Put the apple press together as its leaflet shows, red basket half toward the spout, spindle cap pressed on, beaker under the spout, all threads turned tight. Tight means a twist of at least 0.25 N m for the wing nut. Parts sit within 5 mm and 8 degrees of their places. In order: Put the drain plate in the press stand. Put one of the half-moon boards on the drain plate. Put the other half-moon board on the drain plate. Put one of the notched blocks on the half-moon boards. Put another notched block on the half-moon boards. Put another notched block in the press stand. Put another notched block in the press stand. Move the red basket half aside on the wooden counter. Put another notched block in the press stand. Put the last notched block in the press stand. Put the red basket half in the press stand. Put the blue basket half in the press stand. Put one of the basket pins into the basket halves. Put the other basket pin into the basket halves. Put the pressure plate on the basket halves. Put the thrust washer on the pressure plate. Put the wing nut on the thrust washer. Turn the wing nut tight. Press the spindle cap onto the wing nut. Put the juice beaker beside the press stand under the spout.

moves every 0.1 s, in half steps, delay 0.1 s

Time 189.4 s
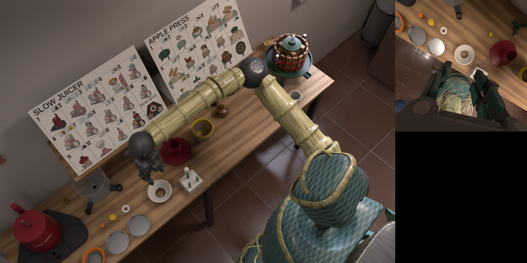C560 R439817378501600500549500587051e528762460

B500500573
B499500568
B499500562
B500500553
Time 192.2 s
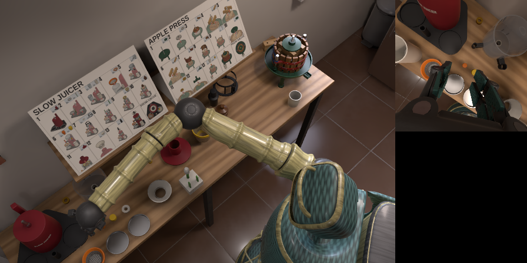C560 R382843353473595518554499584051e482774427

R419548551514518519500e479530470
R421550551514518519500e478532467
R422550555516518521500e479532462
R424550556518516520500e478536458
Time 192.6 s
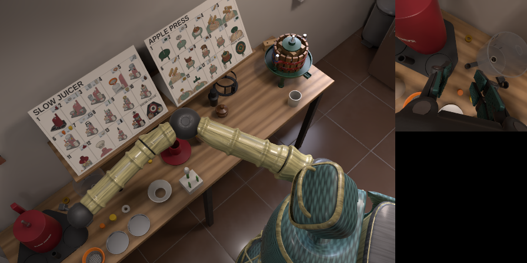C560 R364854365465588532565499576051e477781420

R426550556517516518500e477544454
R430546554517516518500e479542452
R437542549517514516500e480546451
R452532536514510513500
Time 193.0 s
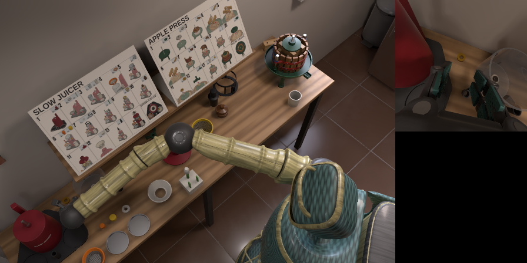C560 R348865377459578547574498567051e472791409

R469522523509506510500
R485508512
hold
hold
